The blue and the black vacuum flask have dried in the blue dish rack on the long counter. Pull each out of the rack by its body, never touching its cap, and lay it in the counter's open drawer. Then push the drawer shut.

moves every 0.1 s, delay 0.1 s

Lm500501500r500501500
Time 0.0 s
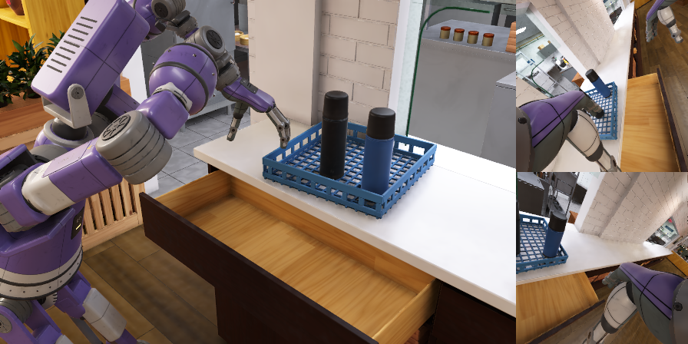C528 R494614496500600500598500483096t515488623i521606624m504606625r487607622e444589432 L463609580500600500402500518096t515512623i521394624m504394625r487393622e382595619

L507502504498499500500t500499500i500501500r500504500
L517505509495498500500t500492502i500505501m500503500
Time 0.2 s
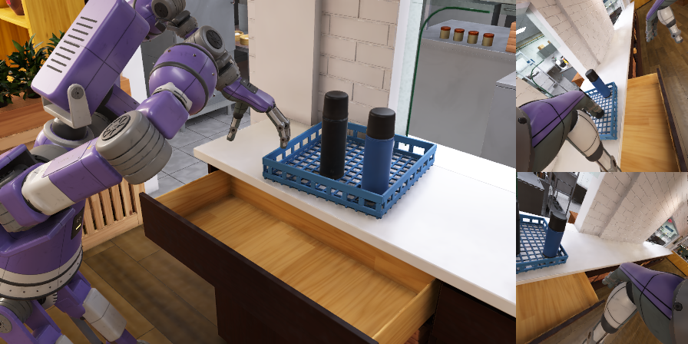C528 R494614496500600500598500483096t515488623i521606624m504606625r487607622e444589432 L463609580500600500402500518096t515512623i521394624m504394625r487394622e382595619

L530508515491496501500t500498501i500502501r500502500
L540511520488495501500t500499501i500501501m500503500r500501500
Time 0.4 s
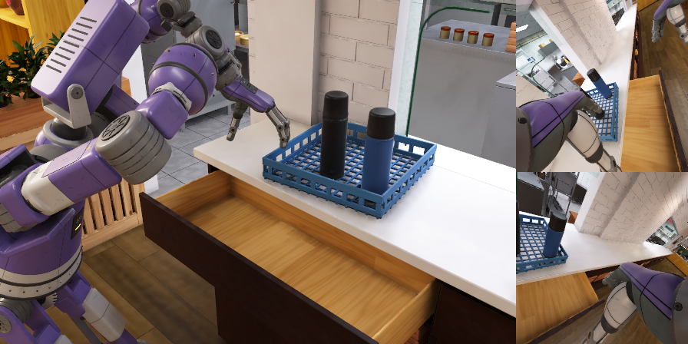C528 R494614496500600500598500483096t515488623i521606624m504606625r487607622e444589432 L467610582500600495401501516096t515508624i521398625m504396625r488397622e384596620

L546514525485494501500
L548515526484493500500
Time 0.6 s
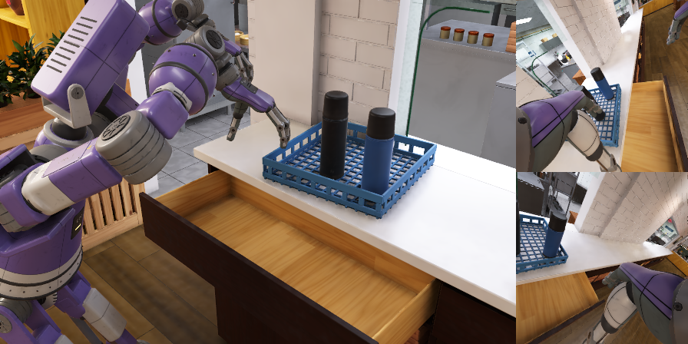C528 R494614496500600500598500483096t515488623i521606624m504606625r487607622e444589432 L476613586499599485401501512096t515509624i521397625m504397625r488397622e389598621

L548517526484493500500
L547518526484493499500
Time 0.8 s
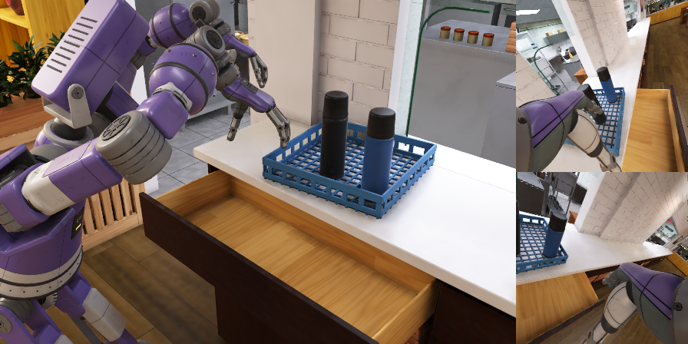C528 R494614496500600500598500483096t515488623i521606624m504606625r487607622e444589432 L489617592500596470400501505096t515509624i521399626m504398625r488397622e400604623

L544520526483492498500
L542521525483491498500e526526502
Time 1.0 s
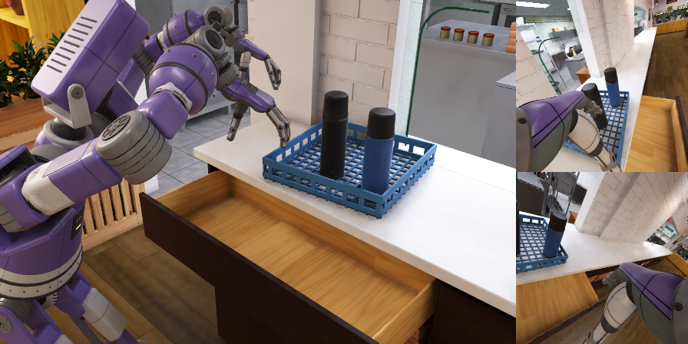C528 R494614496500600500598500483096t515488623i521606624m504606625r487607622e444589432 L496620596501592462400502501096t515509624i521399626m504398625r488397622e403607624

L539522524483491497500
L535523524483492497500
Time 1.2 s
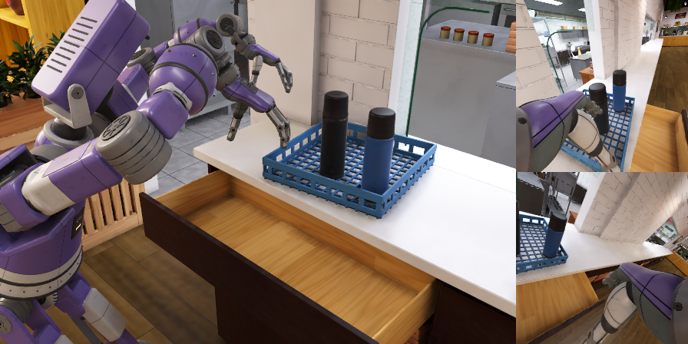C528 R494614496500600500598500483096t515488623i521606624m504606625r487607622e444589432 L505624601505587451400502495095t515509624i521399626m504398625r488397622e409612624

L533523522482492496500
L530524518483492496500
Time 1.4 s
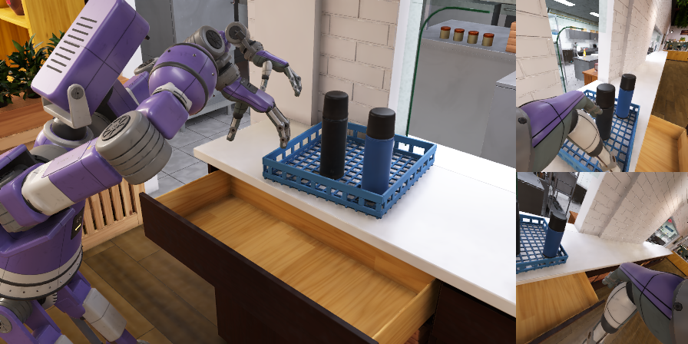C528 R494614496500600500598500483096t515488623i521606624m504606625r487607622e444589432 L512629605510579440401503489095t515509624i521399626m504398625r488397622e414620624

L527524514484491496500e511519497
L526525512484491496500e510520496
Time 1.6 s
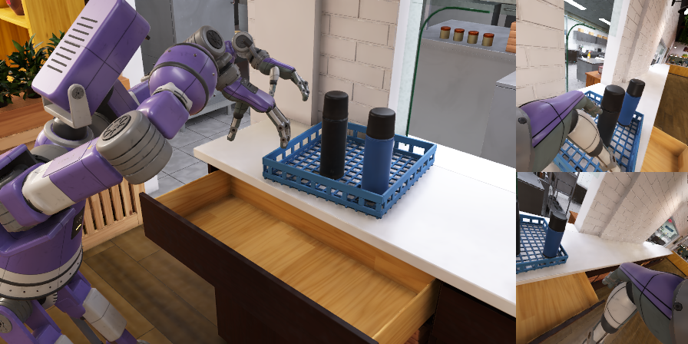C528 R494614496500600500598500483096t515488623i521606624m504606625r487607622e444589432 L520635609517569429402504481095t515509624i521399626m504398625r488397622e419629623

L525524510483491496500
L526526509483492496500
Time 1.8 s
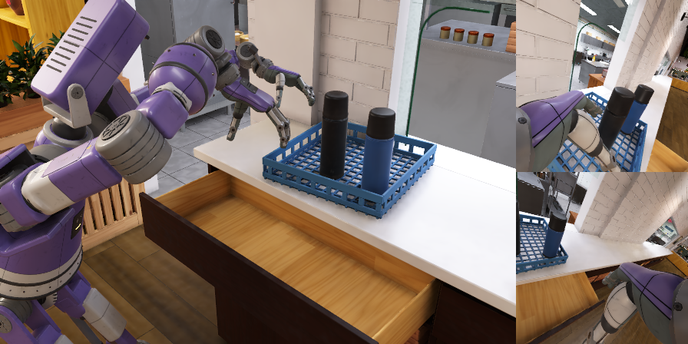C528 R494614496500600500598500483096t515488623i521606624m504606625r487607622e444589432 L524638610522562425403504476095t515509624i521399626m504398625r488397622e420630623

L526525508483492496500
L525524506484492496500
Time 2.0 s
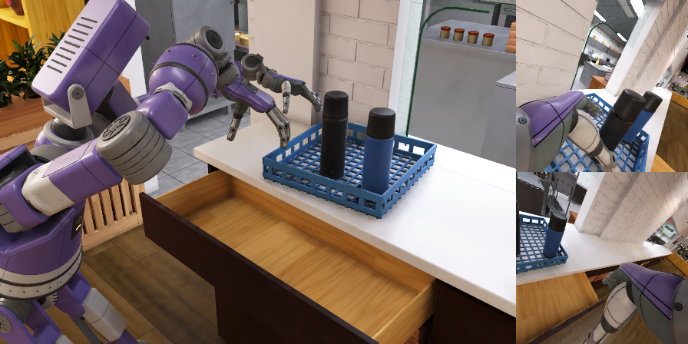C528 R494614496500600500598500483096t515488623i521606624m504606625r487607622e444589432 L530643612528551419405504470095t515509624i521399626m504398625r488397622e424637621

L523522504486492496500
L520519502488493496500
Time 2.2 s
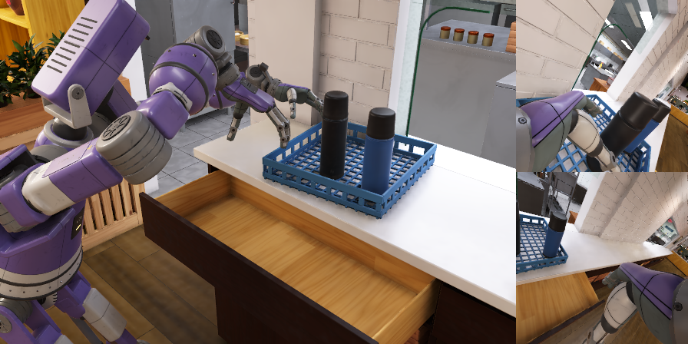C528 R494614496500600500598500483096t515488623i521606624m504606625r487607622e444589432 L535648613534540415407502464095t515509624i521399626m504398625r488397622e428643618

L517515500490495498500
L513512497493496499500
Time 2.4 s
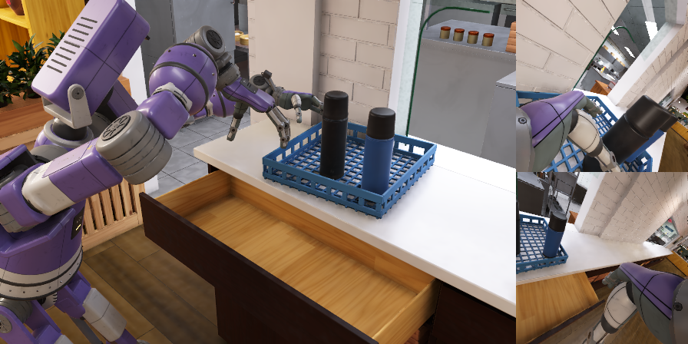C528 R494614496500600500598500483096t515488623i521606624m504606625r487607622e444589432 L539652613539532414409501460095t515509624i521399626m504398625r488397622e431647615

L508507496496498499500
L503504498
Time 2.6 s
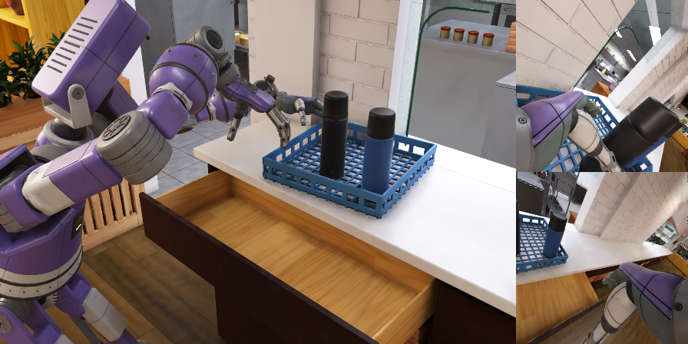C528 R494614496500600500598500483096t515488623i521606624m504606625r487607622e444589432 L542654612541528413409500458095t515509624i521399626m504398625r488397622e433650613

hold
hold
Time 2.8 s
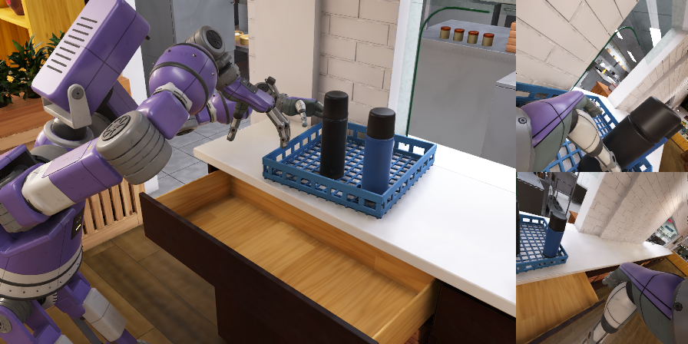C528 R494614496500600500598500483096t515488623i521606624m504606625r487607622e444589432 L542654612541527413410500457095t515509624i521399626m504398625r488397622e434650613

L501500499
L505503491
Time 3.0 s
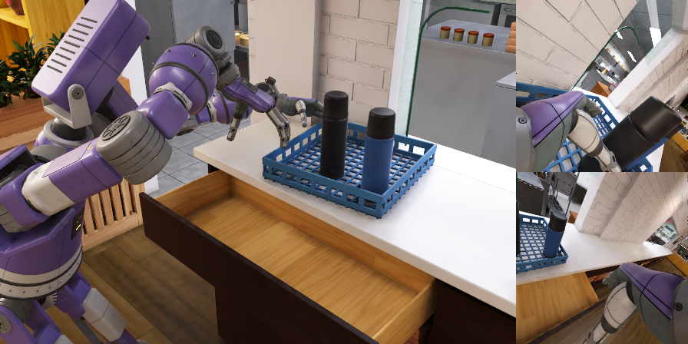C528 R494614496500600500598500483096t515488623i521606624m504606625r487607622e444589432 L542654612541527413410500457095t515509624i521399626m504398625r488397622e434651613

L510506481
L513509473
